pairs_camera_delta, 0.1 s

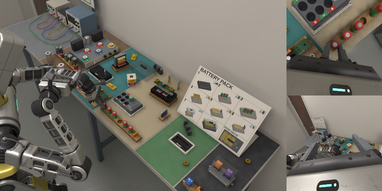R -320 -95 1101, 17 -65 74, 99 9 -15, 110. L -232 50 1542, 44 67 60, -13 71 -69, 24. Base. Camera 1186, 1 -70 -71

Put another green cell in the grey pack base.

L: position x=+1 y=-10 z=-9 grip=-24
